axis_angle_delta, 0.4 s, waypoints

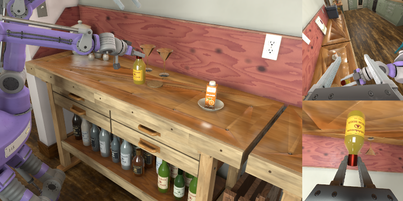R 553 250 1082, 49 76 -42, -84 54 0, 28. L 522 167 1319, 58 -58 -57, -70 -71 0, 75. Camera 673 -1010 1473, -4 89 -45, 100 5 1

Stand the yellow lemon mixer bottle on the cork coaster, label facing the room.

right position: 5.3 8.0 -0.9; rotation: 0.36 -0.10 0.93 0.4; gripper: 0.0
left position: 0.0 0.0 0.0; rotation: -0.39 -0.05 0.92 0.9
